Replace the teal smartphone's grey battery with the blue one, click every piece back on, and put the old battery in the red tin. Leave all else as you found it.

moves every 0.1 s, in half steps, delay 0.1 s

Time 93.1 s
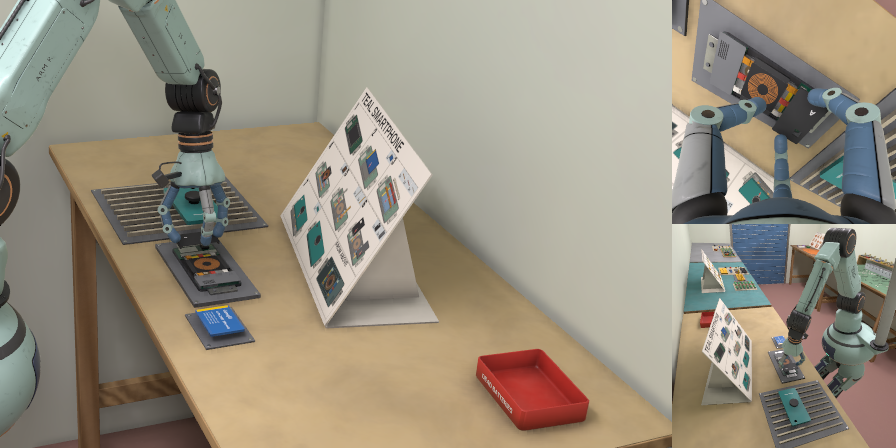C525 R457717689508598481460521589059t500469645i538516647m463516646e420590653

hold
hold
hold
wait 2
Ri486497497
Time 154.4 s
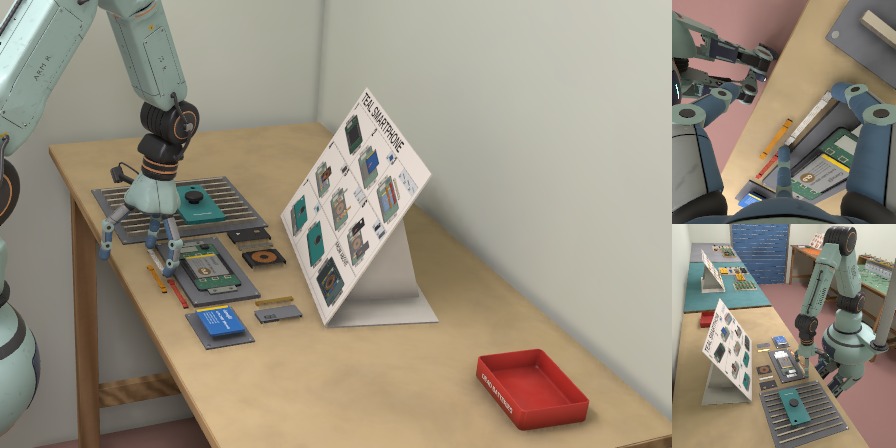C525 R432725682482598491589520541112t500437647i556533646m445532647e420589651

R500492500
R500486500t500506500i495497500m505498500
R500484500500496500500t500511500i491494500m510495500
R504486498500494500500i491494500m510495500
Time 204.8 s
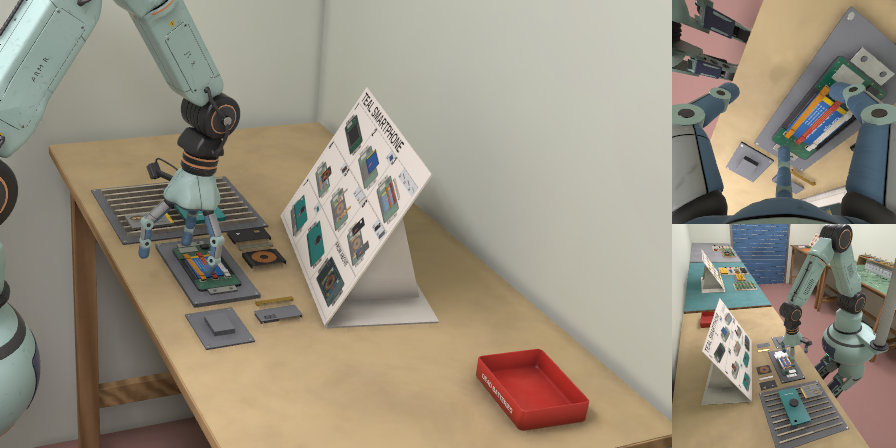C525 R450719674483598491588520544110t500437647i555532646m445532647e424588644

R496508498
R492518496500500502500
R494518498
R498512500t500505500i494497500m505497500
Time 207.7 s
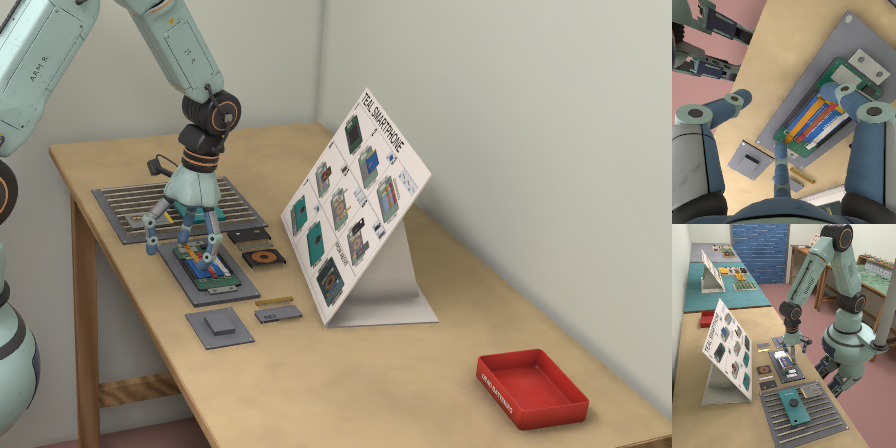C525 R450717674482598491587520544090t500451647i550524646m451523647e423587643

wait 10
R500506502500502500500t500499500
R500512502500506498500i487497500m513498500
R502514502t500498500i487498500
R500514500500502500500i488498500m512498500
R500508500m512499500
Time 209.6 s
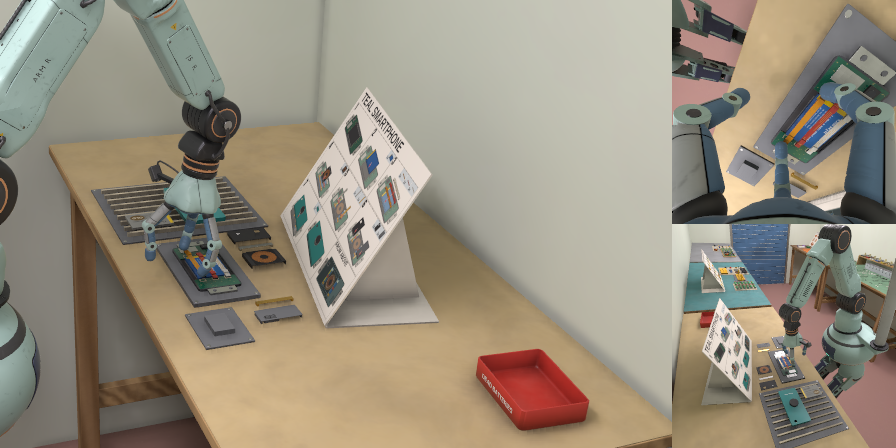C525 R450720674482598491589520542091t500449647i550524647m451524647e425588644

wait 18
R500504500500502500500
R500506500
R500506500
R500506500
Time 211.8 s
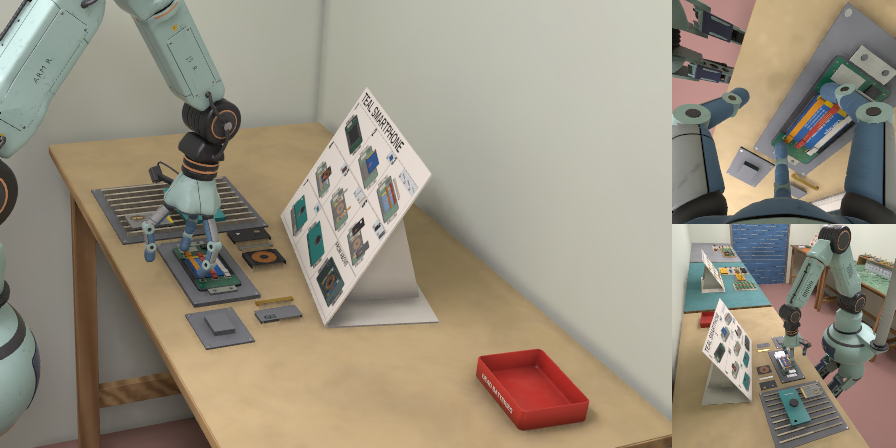C525 R450721674482598491589520541092t500448647i550524647m451524647e425589645

R500506500
R500506500
R500508500
R500512500
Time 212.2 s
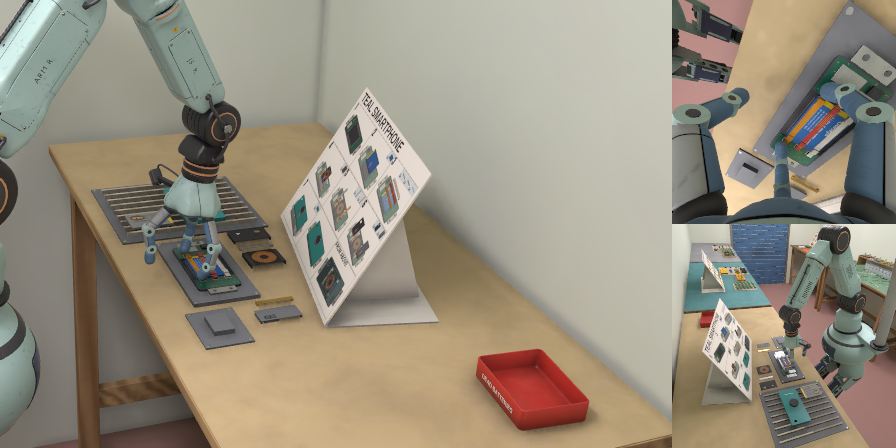C525 R450722674482598491589520541092t500448647i550524647m451523647e426589645

R498516498t500498500i491500500m509500500
R498516498t500499500i489499500m510500500
R498518498
R498514500i490498500m509498500
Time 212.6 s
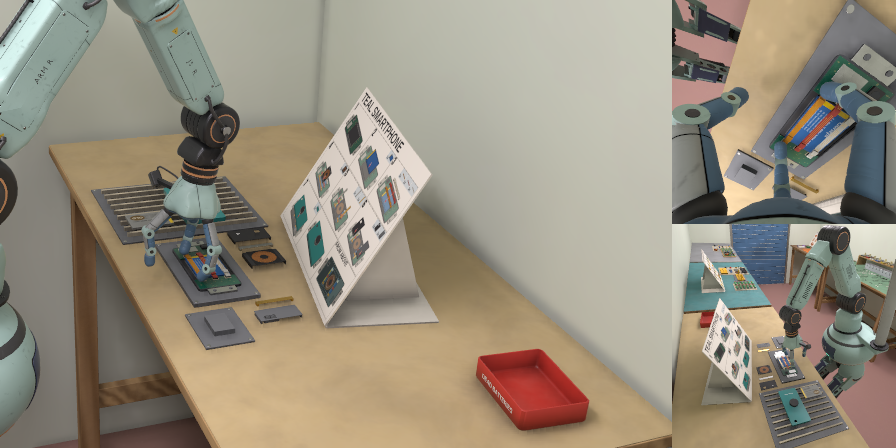C525 R450723674483598492589519541092t500447647i550523646m451523646e426589645

R496506498t500498500i494500501m506501501
R496498498t500493500i501504501m499505501
R496498498t500490500i505507501m494507501
Ri505507500m494508500
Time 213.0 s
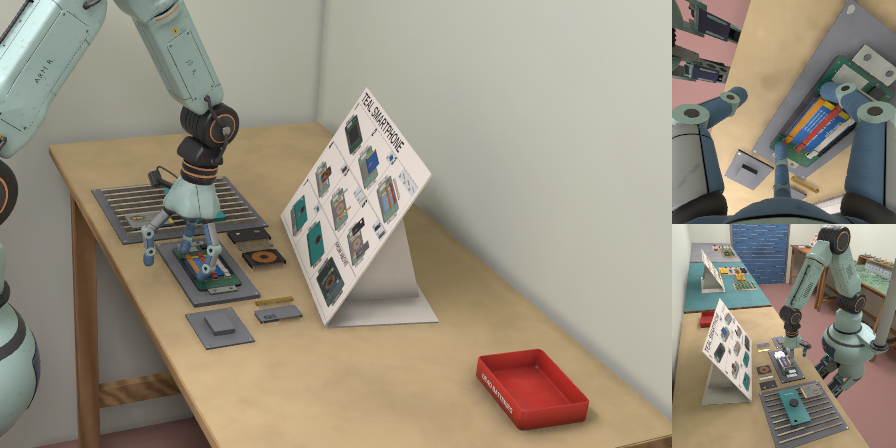C525 R450722674483598492589519541094t500445647i550524647m451524647e425589645

R500500500i505508500m494508500
Ri503506499m498504499
Ri501502500
Ri500499500
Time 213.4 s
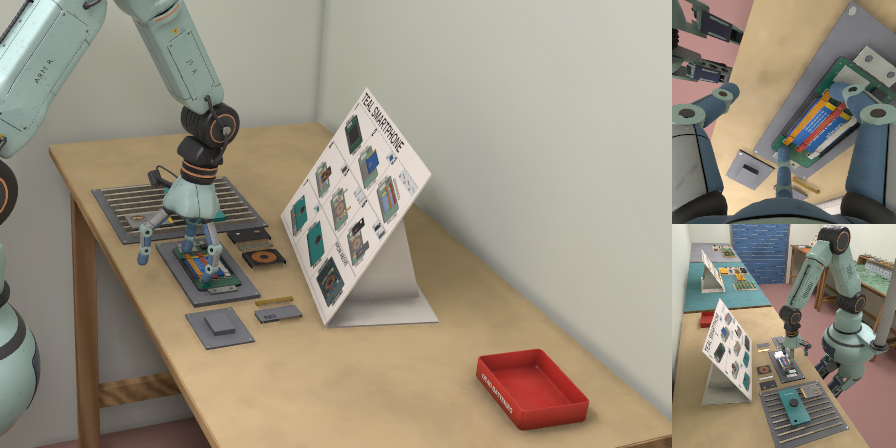C525 R449722674482598491589520541112t500437647i556533647m445532646e426589645

Rm500499500
R500492500i499499500
R500486496
R509484474
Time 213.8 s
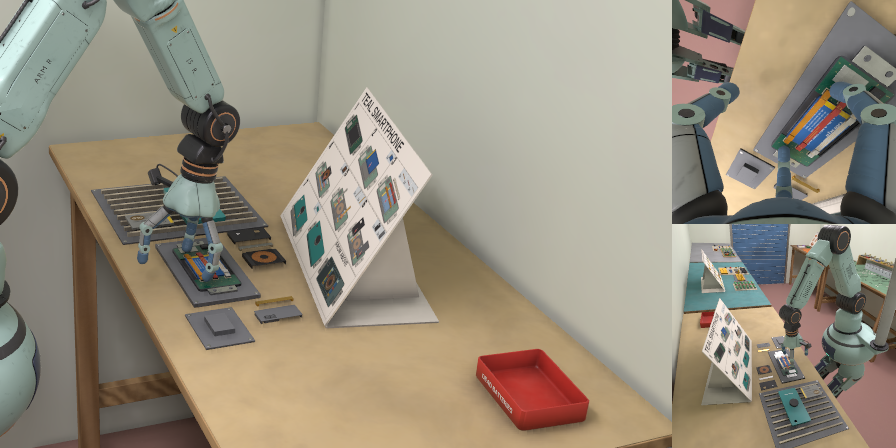C525 R449721674482598491589520541111t500437647i555532647m445532646e425588644

R517488452
R522496443500502500500
R520504443
R513508464
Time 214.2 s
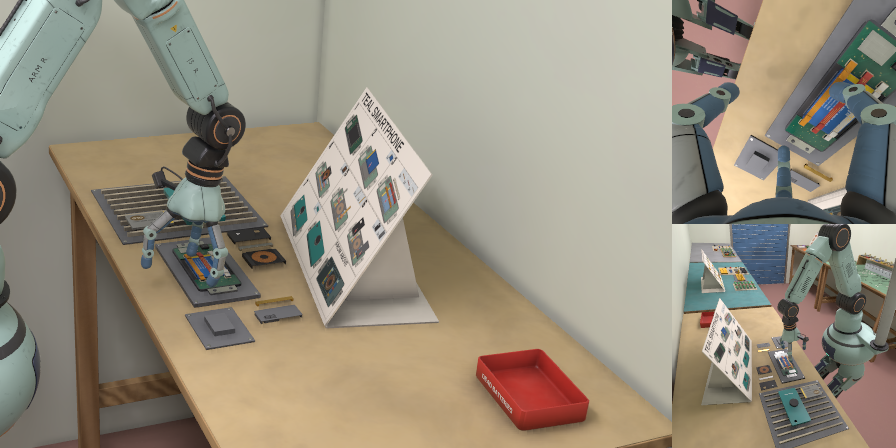C525 R453719664482598492589520540111t500437647i555532647m445532646e425587640

R504510488
R500512500
R500512502
R500512500
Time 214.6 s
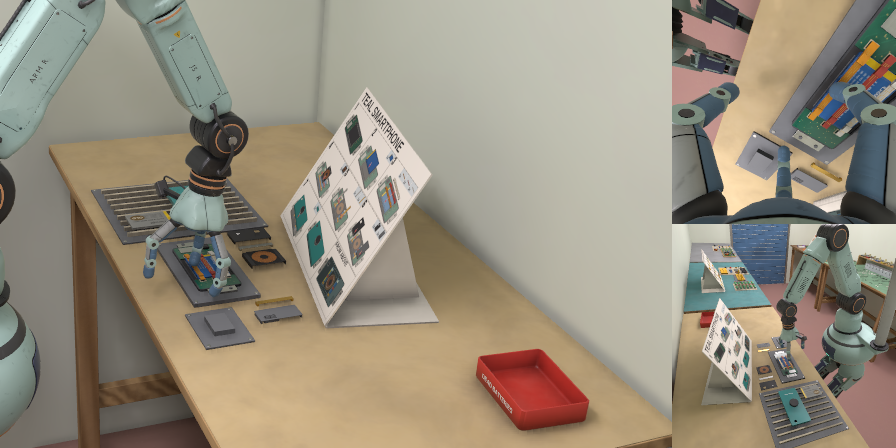C525 R454722661482598492589520540110t500437647i555531646m445532646e427588639

R500514500
R498514500
R498510500i499502501
R498502500
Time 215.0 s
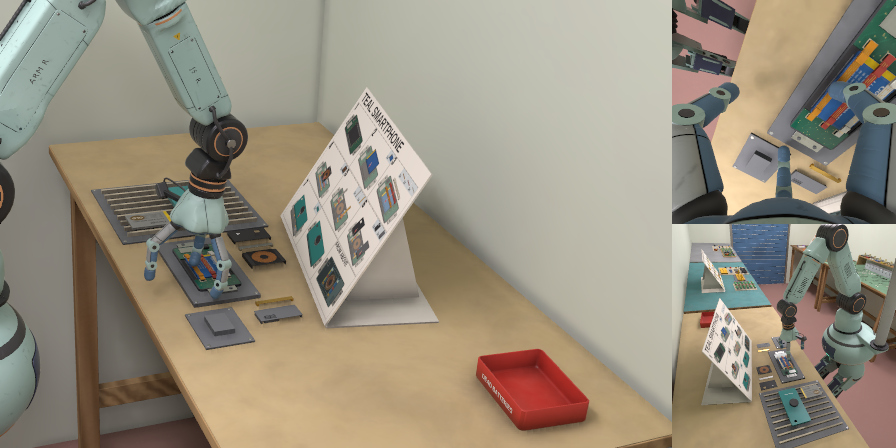C525 R454722661482598494590519540110t500437647i555530646m445532646e427588639

R498492500i499503502
R498484500
R498482500i500501500
R500488500i500499500
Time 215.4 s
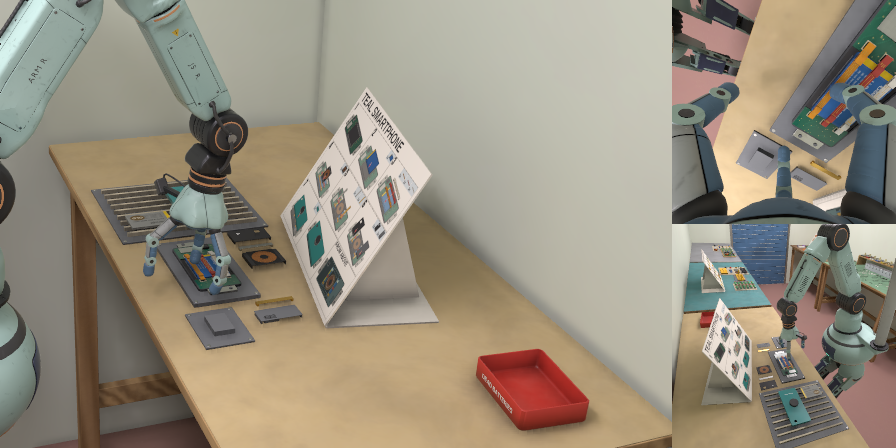C525 R454720661482598492589520540111t500437647i555533647m445532646e426587638

hold
hold
hold
R500492500
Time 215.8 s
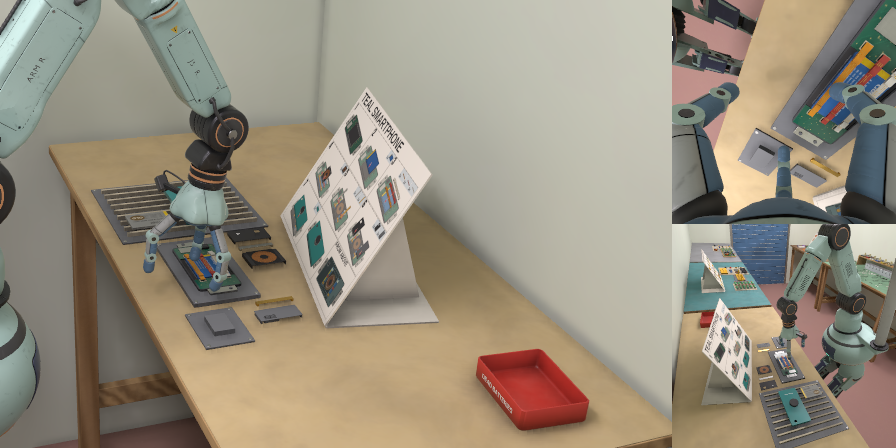C525 R454719661482598492589520540111t500437647i555532647m445532646e425586638

R500486500t500505500i496497500m506497501
R504484502500498500500t500511500i491494500m511494501
R508484506500494500500t500511500i491494500m511494500
R514486514500486500500i491495500m509495500
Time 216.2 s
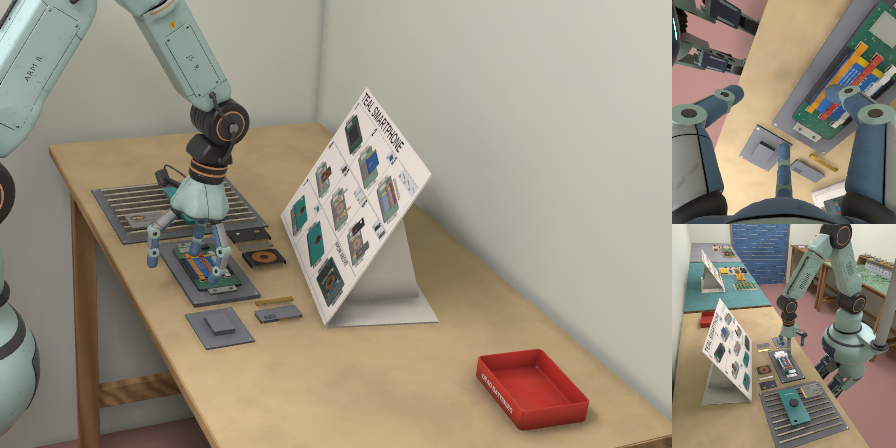C525 R455715661482598491589520542092t500446647i548527647m454527647e423585637

R521490521500478500500t500504500i491495500m504498500
R525494523500470500500t500504500i496498500m504498500
R527498527500464500500t500505500i496498500m504498500
R527500527500462500500t500499500i495497499m506497499
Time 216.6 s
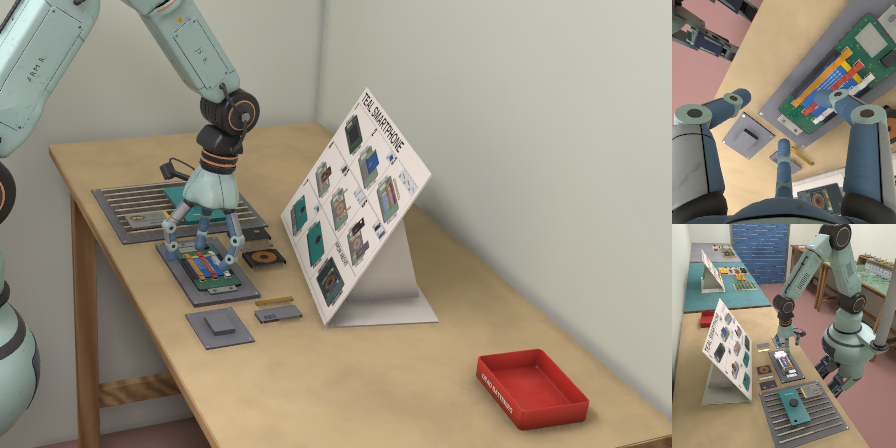C525 R460714666484598488577520560079t500452647i541524647m459524647e425587640

R527502525500462500500t500503499i490494498m510494498
R527504525500464500500i498499500m502499500
R527504527500462498500t500508499i496498499m504497499
R527504527500462498500t500501501i505503501m495502501
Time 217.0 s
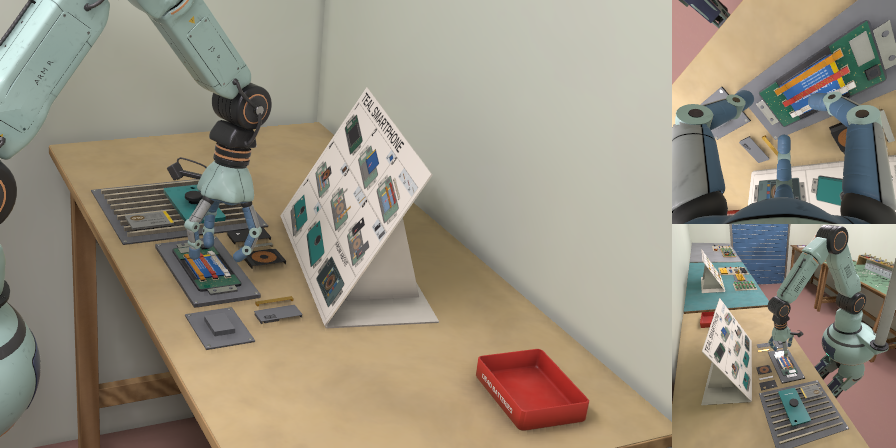C525 R466714671487598484560520577068t500454646i535520646m465520646e427589643

R527504525500462500500
R525506525500464500500
R525506525500464500500
R527506525500462500500
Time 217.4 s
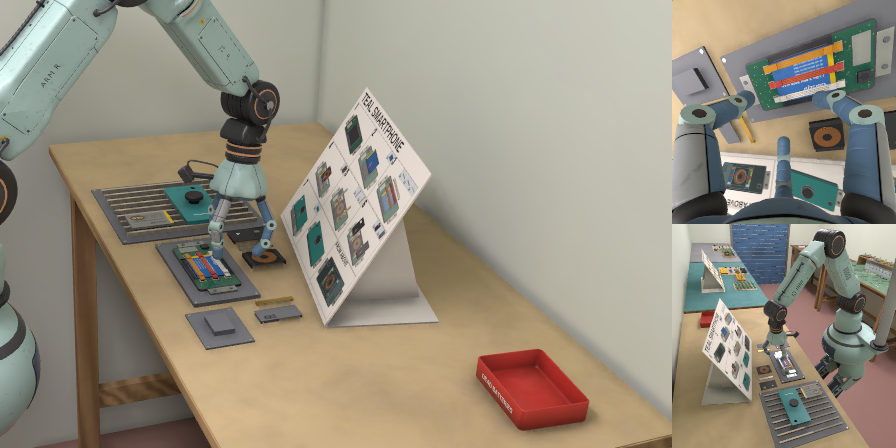C525 R472715677493598481535521591074t500455647i539522647m461522647e430593647

R527506525500462498500
R527508525500462498500
R527508525500462500500
R525508525500464500500
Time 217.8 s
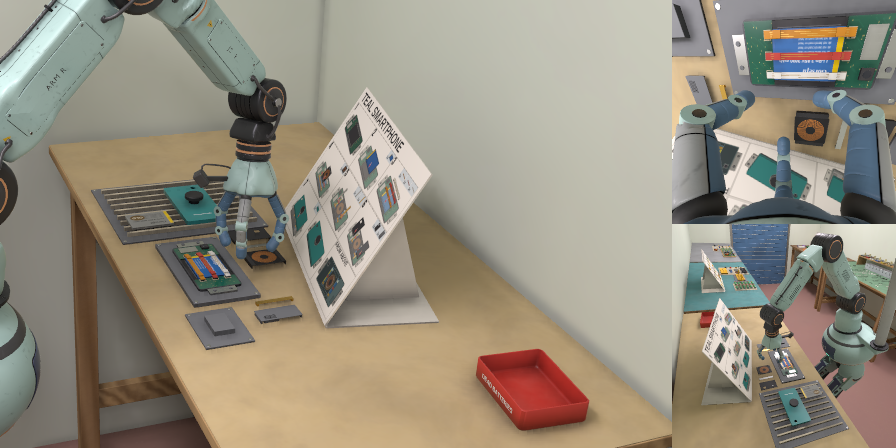C525 R479717683499598479504521598074t500455647i539523647m461522647e433598652

R525510525502462498500
R525512523500462498500
R525510523500462500500
R519510519500466500500
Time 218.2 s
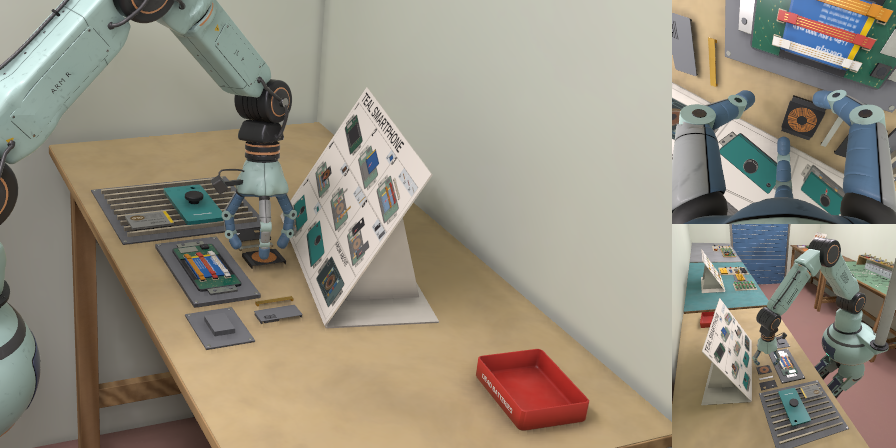C525 R484719688505598480476521595074t500455647i539523647m461522647e435601655

R516510514500470498500
R508508508502478498500
R504504502502486500500
R502502500500494500500
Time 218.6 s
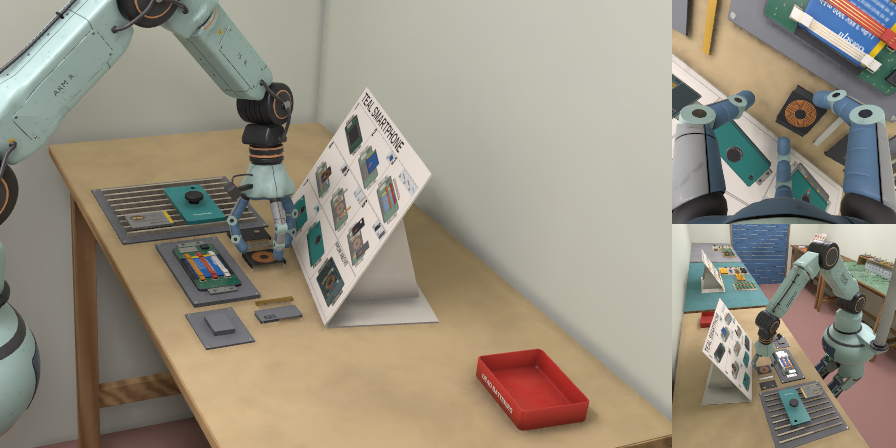C525 R487721690508598482460520589074t500455647i539523647m461522647e435602656

hold
hold
hold
R500510498
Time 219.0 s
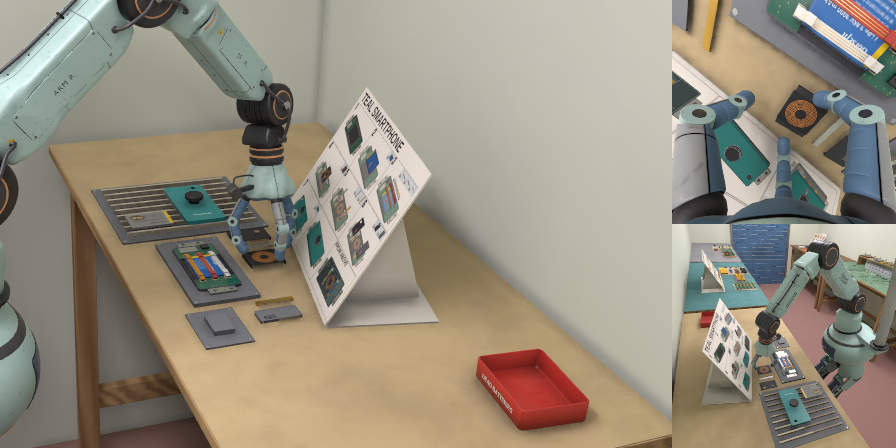C525 R487721690509598481459520589074t500455647i539523647m461522647e435602656

R500518498
R500518498
R498512498t500507500i495497500m505497500
R498504500t500513500i489494500m511494500
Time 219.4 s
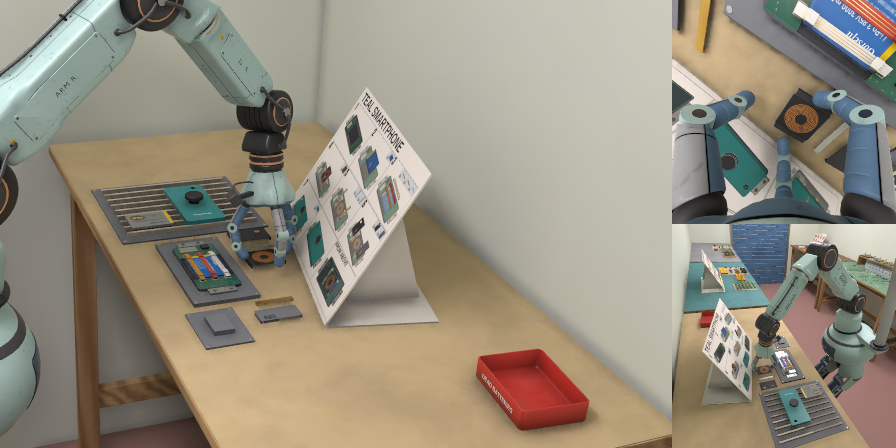C525 R487724690508598481459520589074t500455647i539523647m461522647e436604657

R498500502t500513500i489494500m511494500
R500500502t500502499i497498499m503499499
Rt500501499i493497498m507498498
R500500502t500504497i488495496m512495496
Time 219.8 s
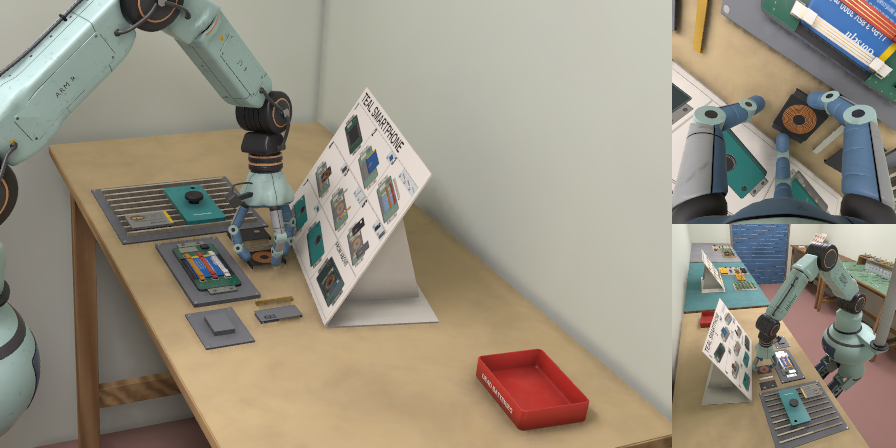C525 R487725690508598481459520589059t500465647i535518647m465518647e436604657

Rt500507498i486494496m514494496
R498500504
hold
hold
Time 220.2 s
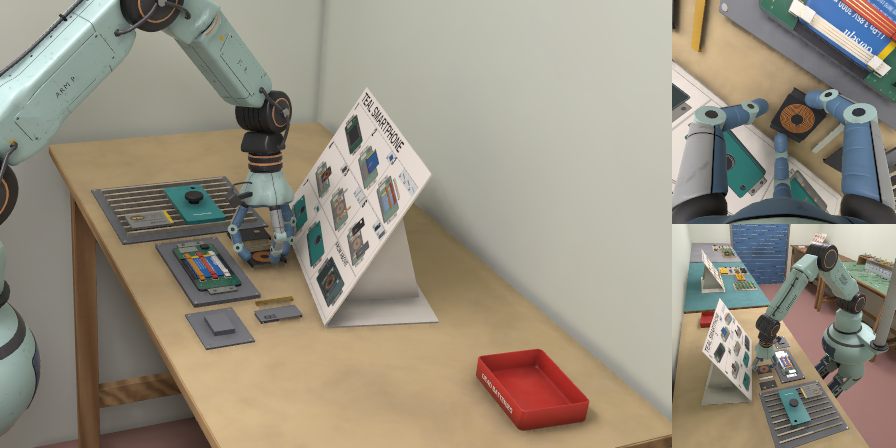C525 R486725691509598481459520589053t500472645i535515646m465515646e436604658

hold
hold
R500492500
R498484498
R488474492
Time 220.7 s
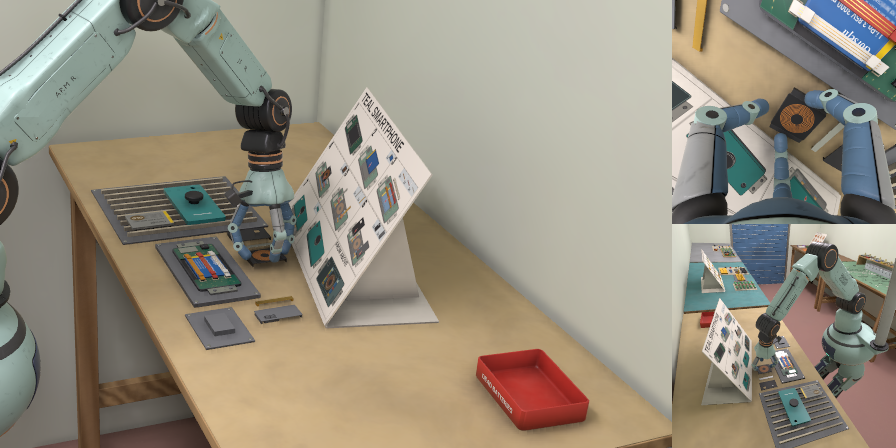C525 R486723690509598482459520589053t500472645i535515646m465515646e435603657

R474468485
R455472473
R439480462
R433490456
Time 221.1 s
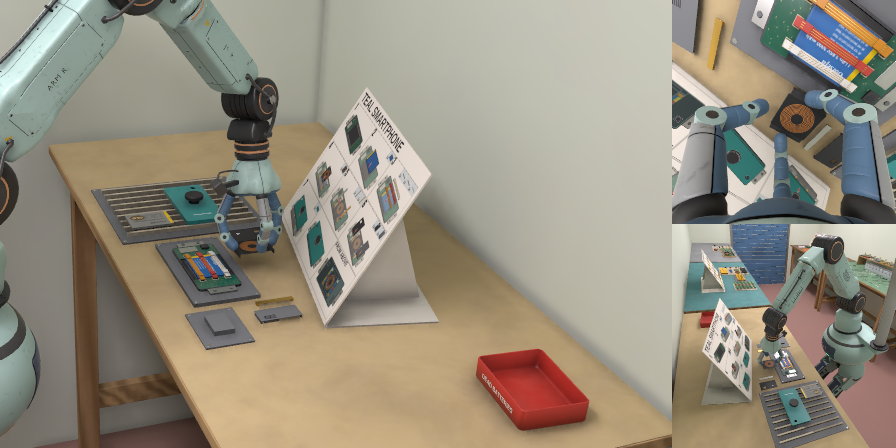C525 R479718686509598482459520589053t500472645i535515646m465515646e431597654

R433498458
R443504464
R455510473
R473512481
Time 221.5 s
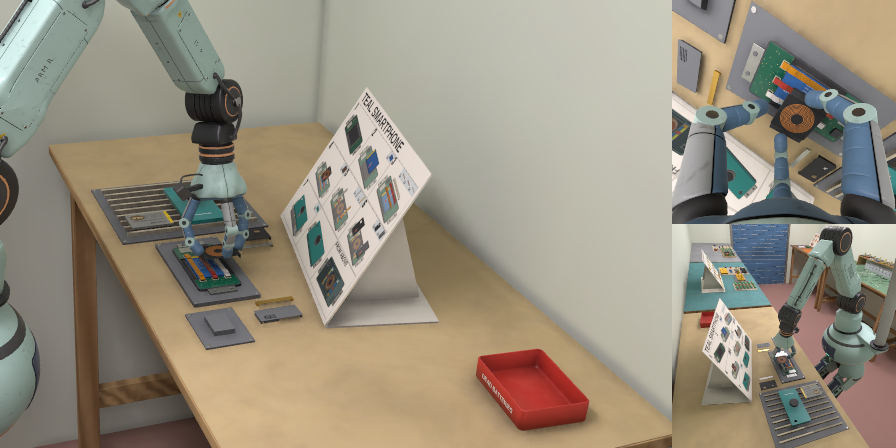C525 R465718677509598482459520589053t500472645i535515646m465515646e423589647

R486510492
R494506498
hold
hold
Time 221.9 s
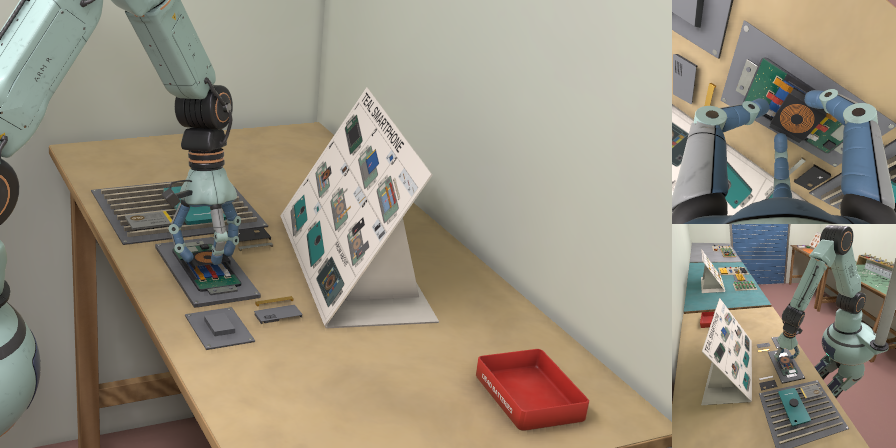C525 R463719676509598482459520589053t500472645i535515646m465515646e423589647

hold
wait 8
R500508498
R500516498
R500514500
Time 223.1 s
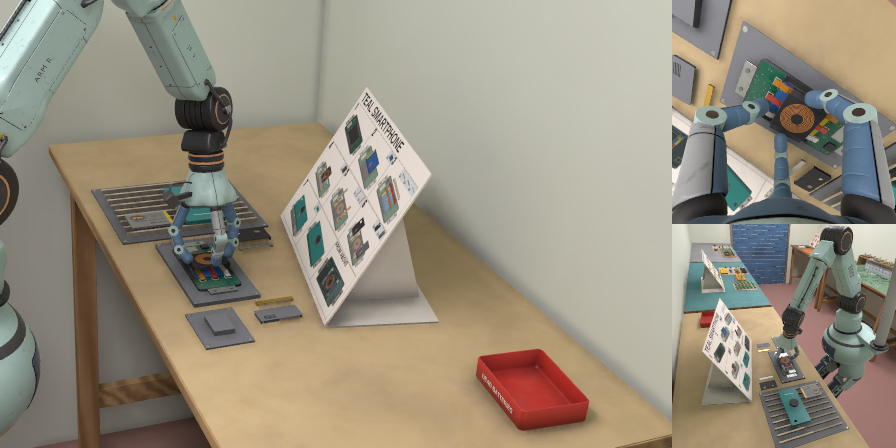C525 R463721675508598481459520589053t500472645i535515646m465515646e424590648

R500508500
R500506500
R500506500
R500510500
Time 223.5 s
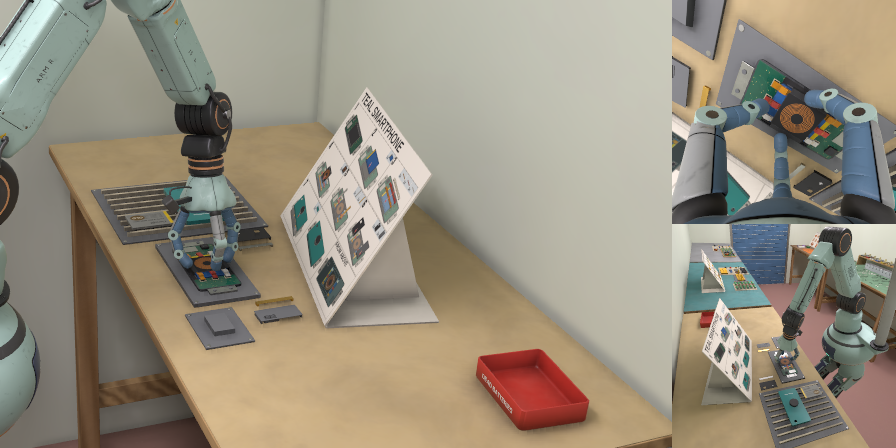C525 R462722676509598482459520589053t500472645i535514646m465514646e424590649

R500514500
R500516498
R502518498
hold
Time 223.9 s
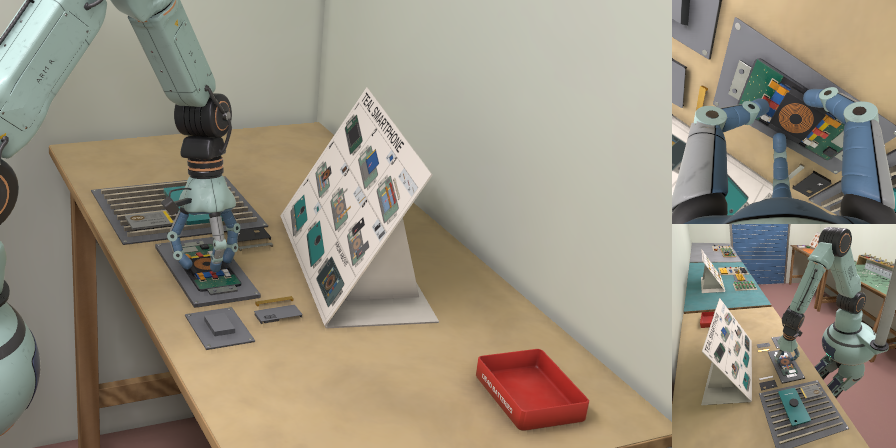C525 R462723676508598482459520589052t500472645i536512645m466512645e425591649

Ri486499498
R502508496t500496500i490501499m509502499
R502500494t500488502i498506501m501506501
R502498494t500484502i503509501m495509501
R502500496498500500500t500487501i504509501m494508501
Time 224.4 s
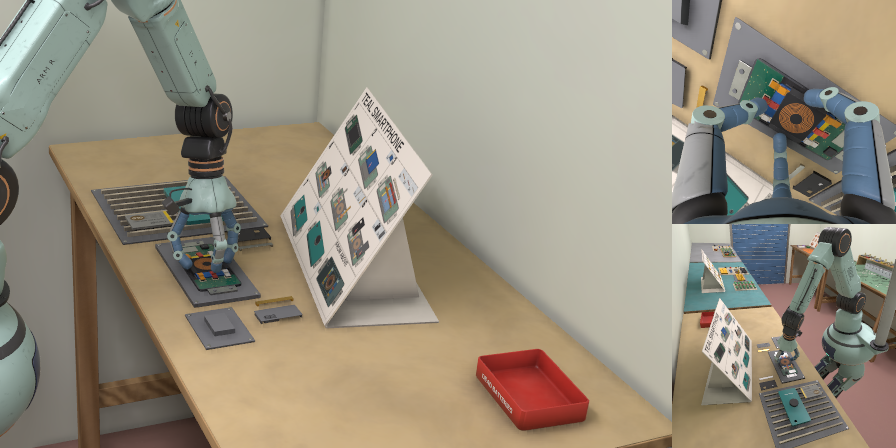C525 R463723675508598482459520589059t500465646i536515646m466515646e425591649

Ri505508501m494508501
Rt500497500i504506500m497504500
Ri502505500m500501500
Ri501503500
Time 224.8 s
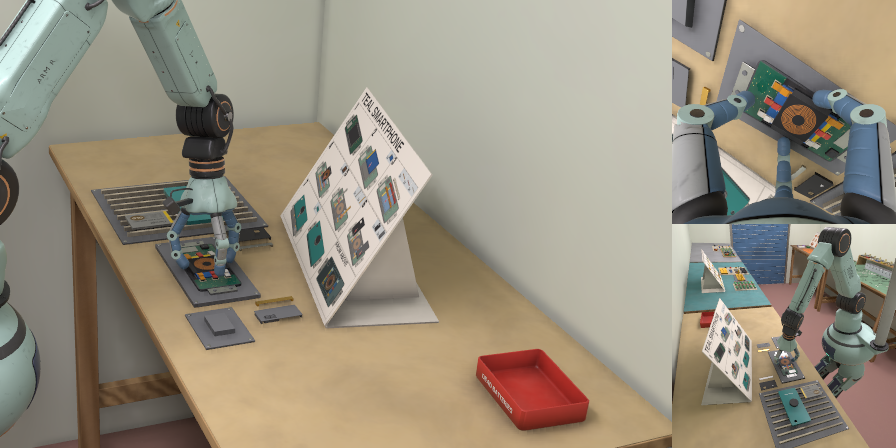C525 R463723675508598481459520589075t500455646i540523646m460523647e425591649

hold
R500492500
R500484502i501499500
R510478512t500504500i496496500m505497500
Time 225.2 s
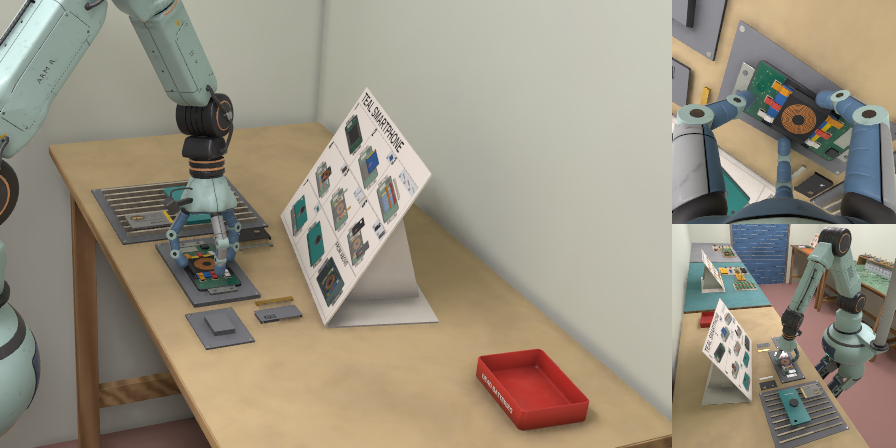C525 R463721675508598481459520589077t500454646i541525646m461523647e424590648

R521474529t500501500i498497500m500499500
R539482553t500504500i495496500m505497500
R552494571t500499500i500499500m498501500
R558506582i501500500
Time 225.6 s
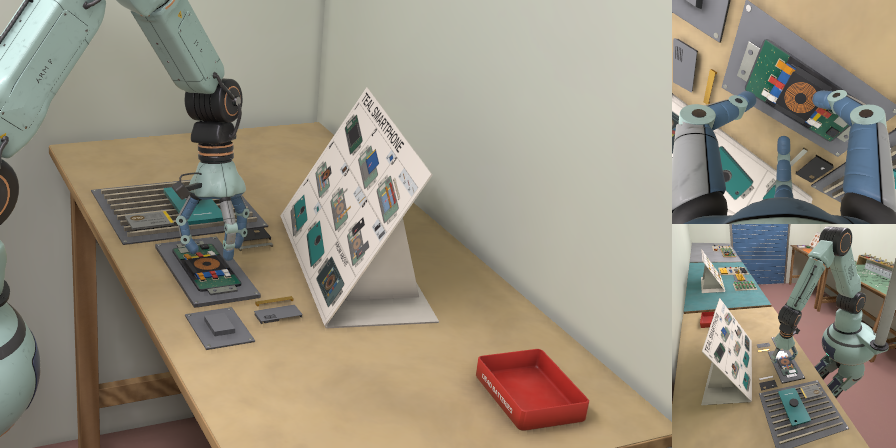C525 R467717681508598481459520589071t500457646i538522646m463521647e425591650

R560512580
R548516565i501501500
R535518547
R521516529
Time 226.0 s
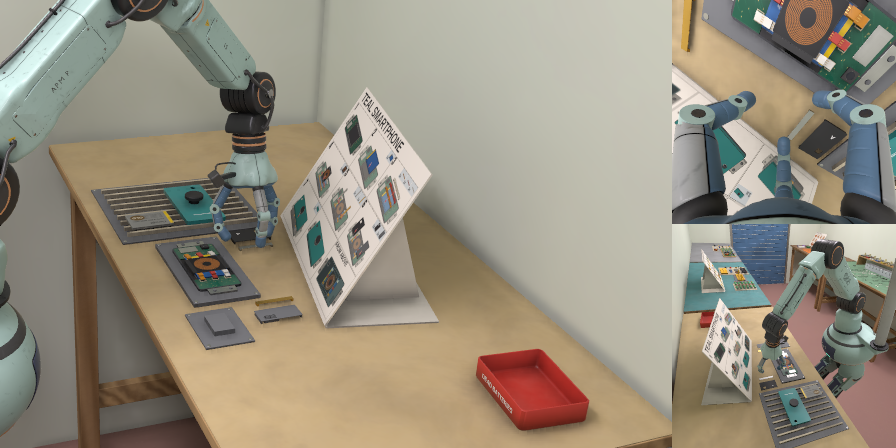C525 R480719698508598481459521589073t500456646i539522646m461522647e432602660

R512512514
R504504506
hold
R500500500
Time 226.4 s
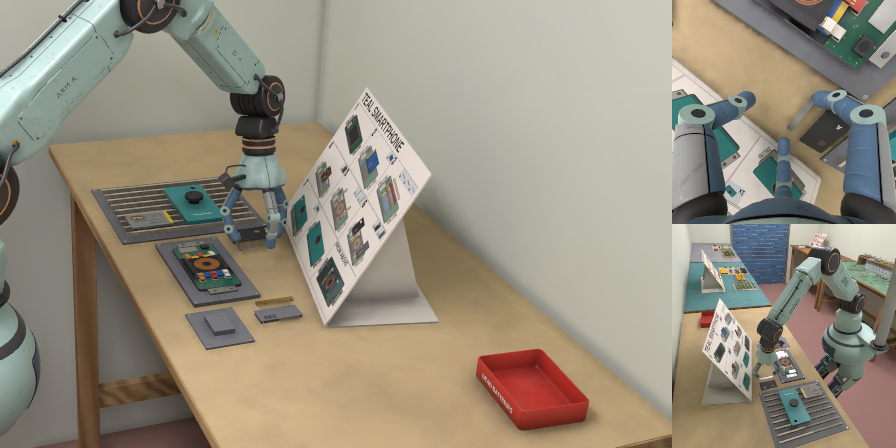C525 R483722702508598481459521589073t500456646i539522646m461522647e434606663

hold
R500502500
R500510498
R500518496
R500518498502500498500
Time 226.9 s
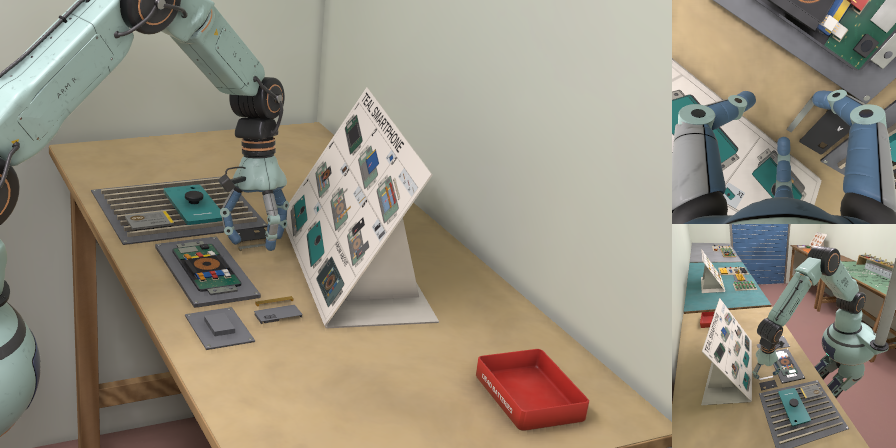C525 R483724702508598481459520589073t500456646i539522646m461522647e434607663

R500512500t500506500i495497500m505497500
R498506500t500512500i490494500m510494500
R498502502t500512500i490494500m511494500
Rt500500499i499500500m502499500
